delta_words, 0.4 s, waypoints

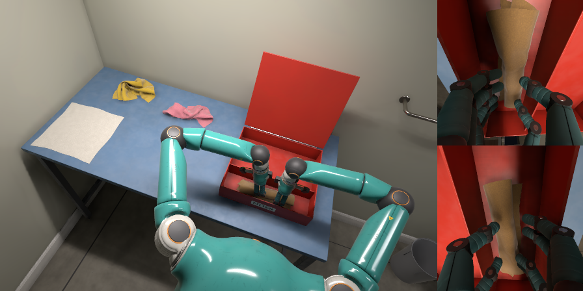R 323 987 510, 3 100 7, -34 8 -94, 35, tips 0 -26 146, 12 27 147, -12 27 147. L 253 980 538, 24 97 -1, 32 -8 94, 26, tips 0 24 145, 12 -21 146, -12 -18 146. Base. Camera 1053, 6 79 61, 100 -7 0

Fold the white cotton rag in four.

R right 34 up 127 near 28 tipnear 4 tipleft 1 close 2t500500500i500498500m500497500 L left 82 up 121 away 12 tipnear 1 cw 1 tipleft 9 open 5t500500500i500497500m500494500 B500500500
